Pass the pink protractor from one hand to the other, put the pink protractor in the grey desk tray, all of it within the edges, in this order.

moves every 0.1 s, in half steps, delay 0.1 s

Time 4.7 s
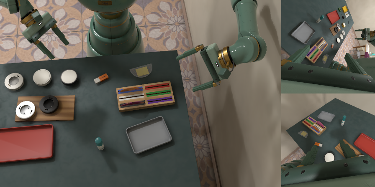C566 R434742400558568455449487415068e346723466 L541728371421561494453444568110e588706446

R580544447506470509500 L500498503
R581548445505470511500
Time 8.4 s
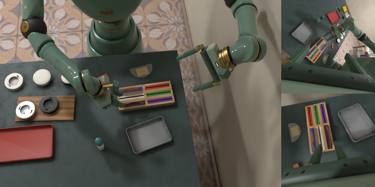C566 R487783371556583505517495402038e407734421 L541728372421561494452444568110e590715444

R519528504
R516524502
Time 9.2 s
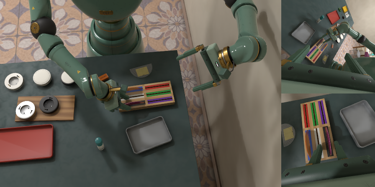C566 R492791371556583505516495401038e414736423 L541728372421561494452444568110e590715444

hold
R499498502
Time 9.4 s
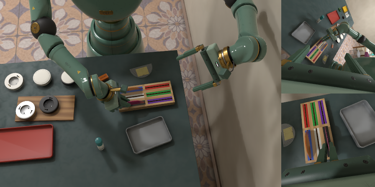C566 R492791371556583505516495401001e415736423 L541728372421561494452444568110e590715444

hold
hold
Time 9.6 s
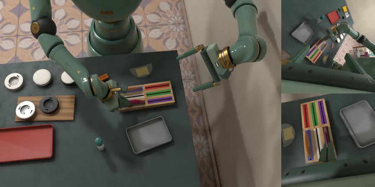C566 R492791371556583505516495401000e415736423 L541728372421561494452444568110e590715444

hold
R499490502 L490506500500500500470
R499478502 L480514500
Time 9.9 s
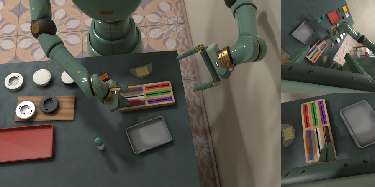C566 R492791371556583505516495401000e414736423 L541728372421561494452444568110e590715444

R499466502 L473518500
R499458502497498500500 L471520499
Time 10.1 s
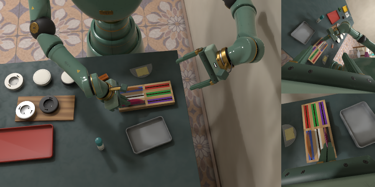C566 R492789371556583505516495401001e414736422 L539730371421561494452444568080e590716444

R500458503490494497500 L470522498
R502462501482488494500 L467524498
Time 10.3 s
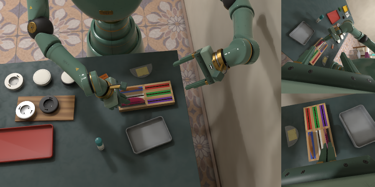C566 R492785371556583505517494402001e412734422 L536732371421561494452444568080e589718444

R501466498474484491500 L464526499
R502470497470482491500 L461530499
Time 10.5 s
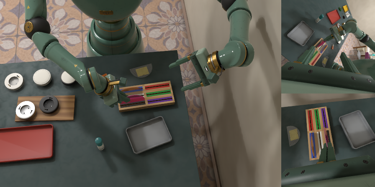C566 R492781372557582502520488403001e409734421 L532734371421561494453444568080e588719443

R501472498468480490500 L458530497
R502474497468480490500 L458530497
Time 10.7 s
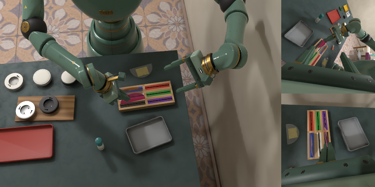C566 R493778371560580496526477406000e406735422 L528738371421561494452444568080e587722443

R502474497468480490500 L458530497
R504472498468480490500 L458532500
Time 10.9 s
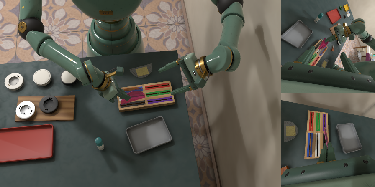C566 R493775371563577492532465412000e403735422 L524741370421561494452444568080e586724442

R502472497468480490500 L460530498
R502472497468480490500e485512511 L462528498
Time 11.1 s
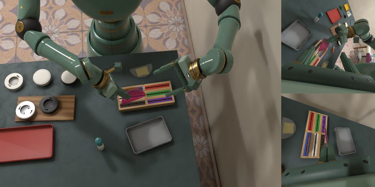C566 R493773370566574488536454419000e400736423 L520744370421561494452444568080e584726441

R502472494468480490500 L467526498
R503472495468480490500 L468522500
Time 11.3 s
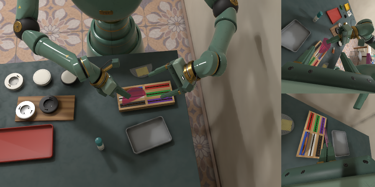C566 R493770370570570484540443428000e399737424 L516747370421561494453444568080e582728440

R505472493468480490500 L471520499
R505474493468480490500 L474518499
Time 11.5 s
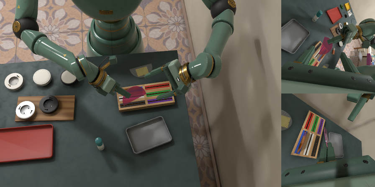C566 R494767369574565482543434438000e397738425 L512750370421561494453444568080e580729440

R504474491468480490500 L478516499
R505476489470480491500 L481514499
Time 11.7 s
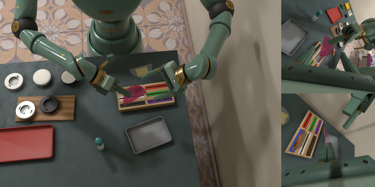C566 R494764368577560480545426450000e396738425 L510752369421560494453444568080e579731439

R503484492482488494500 L490508500
L497502500
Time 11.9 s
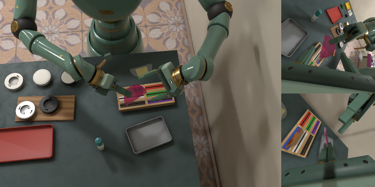C566 R495762367581555479545420462000e396739425 L507754369421560494453444568080e578732439

hold
L499498502
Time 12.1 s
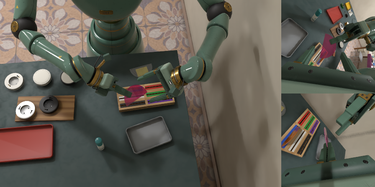C566 R495761367582554479545418465000e396739425 L507754369421561494452444568080e578732439

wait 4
L499498502
hold
hold
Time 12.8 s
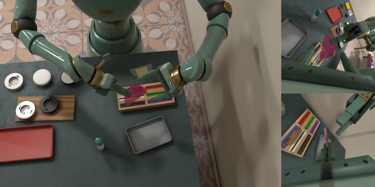C566 R495761367582554479545418464000e396739425 L507754369421560494452444568080e578732439

hold
L483508500498500499494
L464516499498502499500
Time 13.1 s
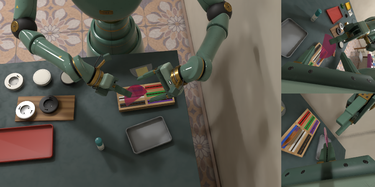C566 R495761367582554479545418464000e396739425 L507754369421561494452444568080e578732439

L457522499
L462520498
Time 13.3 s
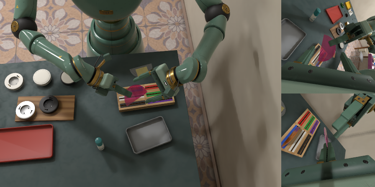C566 R495761367582554479545418464000e396739425 L502756369421561495453445569080e576733438

L471520499499500502500
L478516499
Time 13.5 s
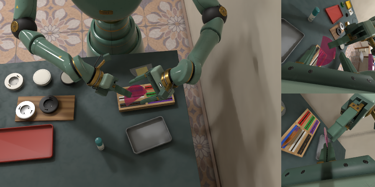C566 R495761367582554479545418464000e396739425 L498758369421561495453445569074e574734437

L487510501
L494502501
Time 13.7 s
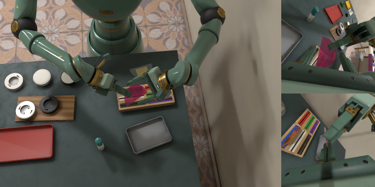C566 R495761367582554479545418464000e396739425 L496760369420560495453445569074e572736436

hold
L500498500500500500494
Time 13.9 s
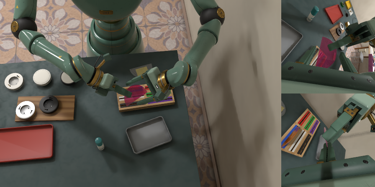C566 R495761367582554479545418464000e396739425 L496760369420560494453445569074e572736436

hold
L500500503500500500494
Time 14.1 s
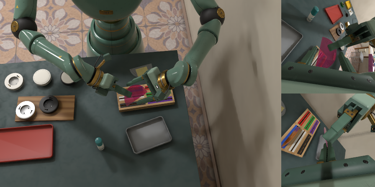C566 R495761367582554479545418464000e396739425 L496760368420560494453445569068e572736436

L500498503
L502498501500500500494
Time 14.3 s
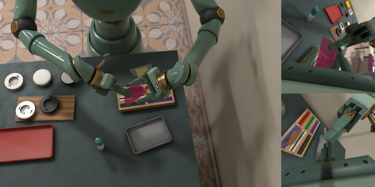C566 R495761367582554479545418464000e396739425 L496760369420560494453445569062e572736436

L500498500
L499500502500500500494
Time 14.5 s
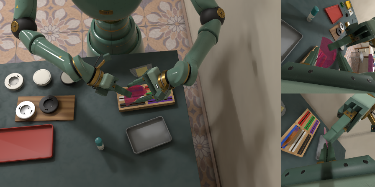C566 R495761367582554479545418464000e396739425 L496760369420560494453445569056e572736436

hold
hold
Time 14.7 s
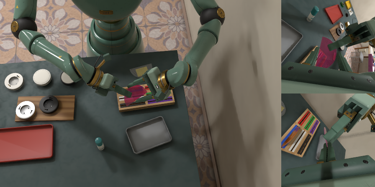C566 R495761367582554479545418464000e396739425 L496760369420560494453445569054e572736436

hold
R500500500498500499524 L500500500500500500494
hold
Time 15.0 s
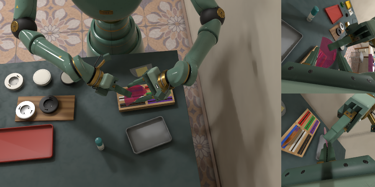C566 R495761367582554479545418464000e396739425 L496760369420560494453445569054e572736436

hold
hold
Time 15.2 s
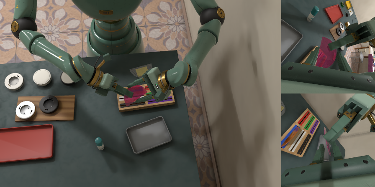C566 R495761367582553479545418465024e395739425 L496760369420560494453444569054e572736436

R490492503 L499498502
R474482509
R457470511
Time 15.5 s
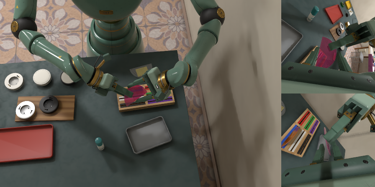C566 R494761367582554479545418465024e395739426 L496760369420560494453444569054e572736436

R446464513
R446464513500498500526 L506502492498500496500
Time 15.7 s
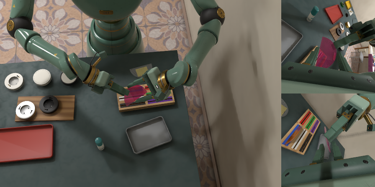C566 R490758368582553479545418465024e390738426 L496760369420560494453444569054e572736436

R451466514 L515506472493498490500
R456470513 L524514453488498482500
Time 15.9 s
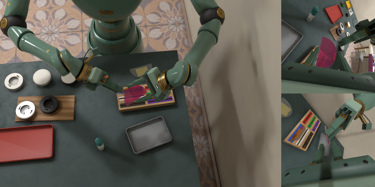C566 R484754369582553479545418465026e385737427 L497761368421561494453445569054e572736436

R463476510 L529520442485498477500
R475484507 L535526434481496474500
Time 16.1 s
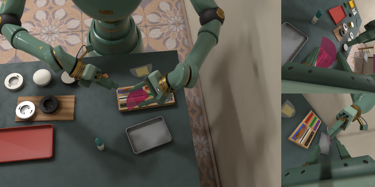C566 R480751371582553479545418465050e380735428 L499762363424565491450451571054e570734434

L539532432480494473500
R499496502 L538542434479494470500
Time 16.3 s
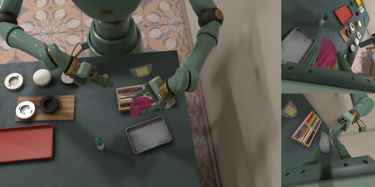C566 R477749371582554479545418465050e378735429 L502765356430570486445460573054e568731431

L535552437479496470500e470502481
L528558447478496472500
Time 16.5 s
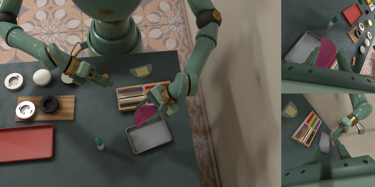C566 R477749371582554479545418465050e378735429 L506769349438576480440471575054e566730428

L525562459480496473500
L518558471483496476500
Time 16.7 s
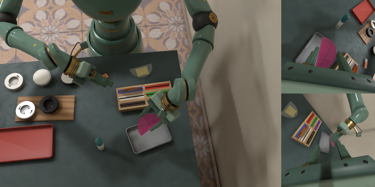C566 R476749371582554480545418465050e377735428 L509775343446580474437482576054e562731426

L510552485485496480500
L506538495489496487500
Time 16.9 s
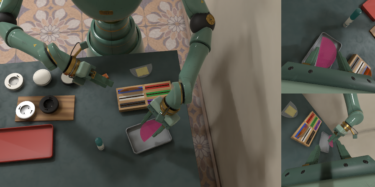C566 R476749371582554480545418465050e377735428 L511781340453582468435492576054e560732426

L503518500495498494500
hold
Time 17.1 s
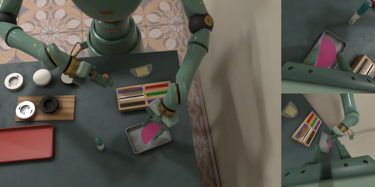C566 R476749371582554480545418465050e377735428 L512786339458583464434499575054e560734427

hold
L494516501500502500500
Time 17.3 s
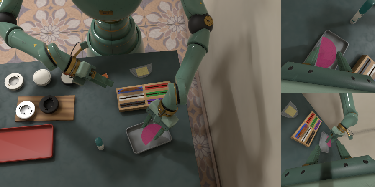C566 R477749371582554480545418465050e377735428 L512787339459583463434500575054e560734427

L490534500499504502500
L490540500
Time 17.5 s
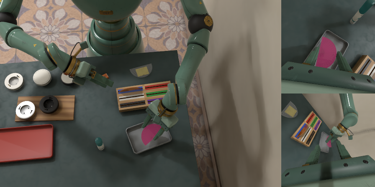C566 R476749371582554480545418465050e377735428 L512788339459583464434500575054e559734427

L496532499
L500524500
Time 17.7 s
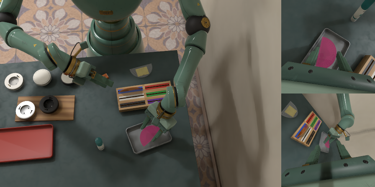C566 R476749371582554480545418465050e377735428 L510792339458583464435500576054e557736427

L502518501
L499510502
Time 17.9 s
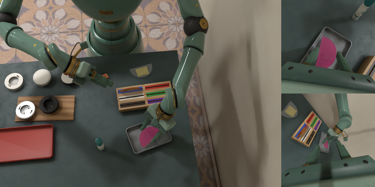C566 R476749371582554480545418465050e377735428 L510795338458583464435500576054e555737427

hold
hold
